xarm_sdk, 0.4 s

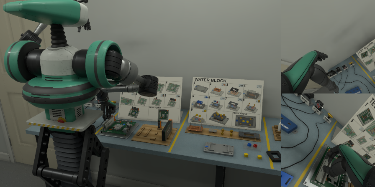R 381 25 76, -18 1 -98, 98 -3 -18, 18, tips 15 28 125, 23 65 125, 6 58 121, -10 40 66, -22 39 59. L 529 198 602, 1 0 -100, -100 0 -1, 96, tips 15 12 123, 21 -106 124, 4 -106 125, -13 -107 122, -28 -104 102. Base. Camera -898 -684 735, 88 33 -33, 33 -94 -5
right.set_servo_cartesian([381.1, 25.0, 76.0, -169.9, -0.2, 88.3])
right.set_gripper_position(160)
right.move_thumb(14.9, 28.3, 124.6)
right.move_index(23.4, 65.1, 125.2)
right.move_middle(5.9, 57.6, 121.2)
right.move_ring(-10.0, 40.2, 66.1)
right.move_little(-21.7, 39.4, 59.4)
left.set_servo_cartesian([528.6, 198.2, 601.5, -179.6, 0.0, -90.0])
left.set_gripper_position(850)
left.move_thumb(15.1, 12.0, 123.1)
left.move_index(21.1, -105.7, 124.2)
left.move_middle(4.0, -106.2, 125.3)
left.move_ring(-12.5, -106.9, 121.5)
left.move_little(-28.1, -104.4, 102.2)
base.move(0.0, 0.0, 0.0)

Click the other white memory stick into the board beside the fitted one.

right.set_servo_cartesian([376.9, 21.3, 55.0, -168.4, 0.0, 88.3])
right.set_gripper_position(306)
right.move_thumb(15.0, 28.1, 124.6)
right.move_index(23.4, 65.8, 125.2)
right.move_middle(6.9, 91.5, 130.1)
right.move_ring(-10.1, 40.1, 65.6)
right.move_little(-21.0, 39.5, 58.9)
left.set_servo_cartesian([531.6, 198.8, 600.4, -179.8, 0.0, -90.0])
base.move(-0.1, -0.1, 0.0)
